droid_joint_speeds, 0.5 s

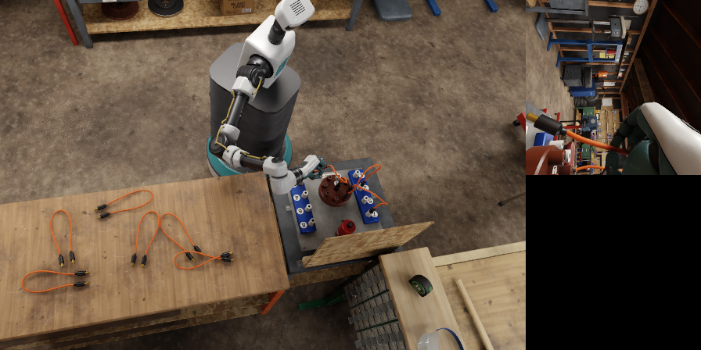R joints 43 69 91 138 -74 -104, 542 -352 1039, 73 48 -48, -31 86 40, 0, tips 18 36 106, 19 52 108, 7 45 63, -10 43 56, -22 42 51. Torso joints 202. Base. Camera 630 -1159 2387, -18 42 -89, 82 56 10

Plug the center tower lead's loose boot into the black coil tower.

[-0.18, 0.18, 0.15, 0.27, 0.09, -0.13, 1.00, 0.000, 0.000, 0.000, 0.000, 0.000, 0.000, 0.000, 0.000, 0.000, 0.000, 0.000, 0.000, 0.000, 0.000, 0.000, 0.000, 0.000, 0.000, 0.000]
